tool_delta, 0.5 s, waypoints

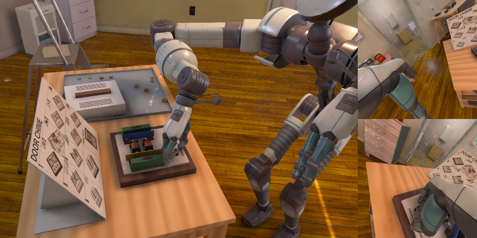R 21 689 787, 1 100 0, -56 0 -83, 13, tips 24 34 134, 26 82 136, 9 54 89. L 325 437 494, 0 100 0, 72 0 70, 119, tips 22 14 152, 30 -130 154, 6 -130 154. Base. Camera 732, 3 57 82, 100 -5 0

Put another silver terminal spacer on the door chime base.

R493492483500500504501t500500500i500500500m500500503 B500500500
